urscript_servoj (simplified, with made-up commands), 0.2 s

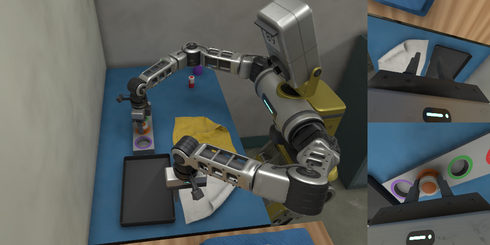R joints 91 38 -97 74 -87 83 -130, 541 -240 822, 0 0 -100, -26 -97 0, 44. L joints 127 46 -123 101 -64 79 -48, 443 220 939, 0 -5 -100, 100 -6 0, 42. Torso joints 307. Base. Camera 555 768 1724, -14 -74 -66, -98 19 0
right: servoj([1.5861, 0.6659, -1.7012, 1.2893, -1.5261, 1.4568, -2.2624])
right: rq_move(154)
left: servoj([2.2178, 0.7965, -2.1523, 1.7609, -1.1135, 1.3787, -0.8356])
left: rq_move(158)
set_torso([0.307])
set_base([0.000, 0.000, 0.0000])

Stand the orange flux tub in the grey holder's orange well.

right: servoj([1.5850, 0.6665, -1.7018, 1.2909, -1.5273, 1.4544, -2.2612])
right: rq_move(122)
